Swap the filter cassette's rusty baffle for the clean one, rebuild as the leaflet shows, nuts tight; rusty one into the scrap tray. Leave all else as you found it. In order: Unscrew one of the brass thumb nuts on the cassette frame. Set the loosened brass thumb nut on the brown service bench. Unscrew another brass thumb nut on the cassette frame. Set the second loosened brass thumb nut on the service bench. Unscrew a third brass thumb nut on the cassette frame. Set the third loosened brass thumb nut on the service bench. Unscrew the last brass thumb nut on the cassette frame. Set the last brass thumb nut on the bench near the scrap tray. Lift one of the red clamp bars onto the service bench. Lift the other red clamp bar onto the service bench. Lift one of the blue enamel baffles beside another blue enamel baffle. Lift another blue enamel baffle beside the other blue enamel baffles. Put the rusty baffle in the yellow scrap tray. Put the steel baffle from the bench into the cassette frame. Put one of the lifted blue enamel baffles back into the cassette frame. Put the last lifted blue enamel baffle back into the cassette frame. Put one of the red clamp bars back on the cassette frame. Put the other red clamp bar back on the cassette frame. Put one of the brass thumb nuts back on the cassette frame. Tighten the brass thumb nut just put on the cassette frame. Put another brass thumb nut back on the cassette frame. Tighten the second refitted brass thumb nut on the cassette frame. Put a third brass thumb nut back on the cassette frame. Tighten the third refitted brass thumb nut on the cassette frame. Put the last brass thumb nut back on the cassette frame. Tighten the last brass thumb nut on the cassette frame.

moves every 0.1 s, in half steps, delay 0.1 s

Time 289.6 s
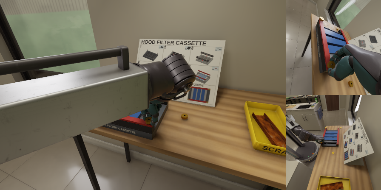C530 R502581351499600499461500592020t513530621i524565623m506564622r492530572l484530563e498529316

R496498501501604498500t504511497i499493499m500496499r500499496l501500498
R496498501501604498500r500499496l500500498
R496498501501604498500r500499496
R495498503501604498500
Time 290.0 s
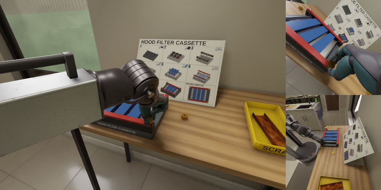C530 R502582351499600499539501592019t514530621i524566623m506564622r492528568l483530559e477529309

R495498503501604498500t504510497r499500497l500501499
R495498503499602498500
R495498505499602498500
R497498505499604498500t505510497i498492498m499495498r500501497l501500500
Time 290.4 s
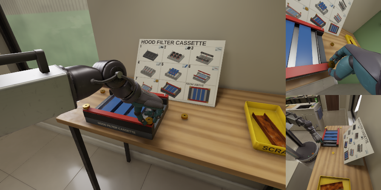C530 R501582351499600500593501537019t513531621i524566623m506564623r492528565l483531557e461529318

R497498505498604499500
R498498507498604499500
R498498507498602499500
R499496504498570499500
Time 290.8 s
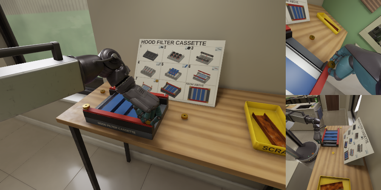C530 R501582351500600501595501468019t514530621i523565623m506564622r492529564l483531557e458529337

R499496504498528501500
Rt507510497
hold
R499498502498502501500t507511496m500494498
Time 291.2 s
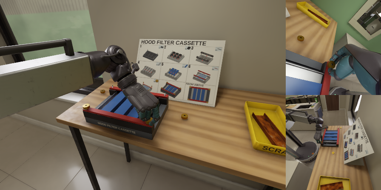C530 R501582351500600501580500440020t513531621i523565623m506564623r492529564l483531557e461529345

R501498502498520501500t507518493i499488497m500490496r500500499
R501498504498542501500t507520492i498487496
R501498504500554500500t507521492i498486496m500489496
R501498504500554500500
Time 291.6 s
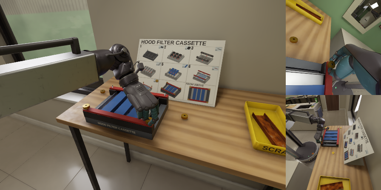C530 R501582351500600500570500428019t514531621i524565623m506564622r492529564l483531557e463529349

R499498504498538501500
hold
hold
Rt508518493i498489497m499490496
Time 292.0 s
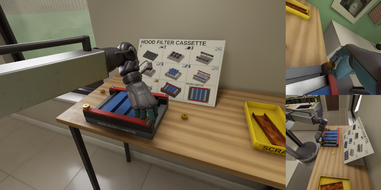C530 R501582351500600500548500412019t513531621i524565623m506564623r492529564l483531557e468530355

Rt503508498i499495499m500496499r500500499
R501498502t500499500i500501500m500501500r500499500l501500500
Rr499500500l500500499
Rt501499500i500501500m500501500r500501500l499500500
Rr500501500l500500501
Rt501498500i500502500m500502500l500500501
Rt501493500i500507500m500507500r500500502l500500502
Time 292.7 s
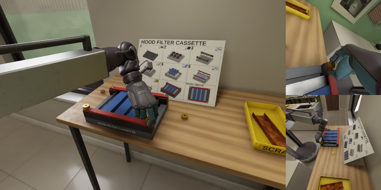C530 R501581351500600500548500412023t512529622i524567623m506566623r492529565l483530557e469529355

Rt502492500i499507500m500508499r499500507l500501505
Rt502495500m500505499r499501506l501500507
Ri499501500m500501500r499502509l500501510
R501496502i500499500r500502507l500501508
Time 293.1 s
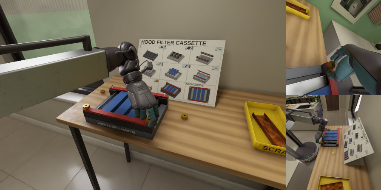C530 R501581351500600500548500412037t514522622i524574623m506574622r492530571l483531562e469529355

R501484502i500499500r500501504
R501474502500492500500r500500502
R505466505500474500500l500501502
R513468511500460500500l500501502
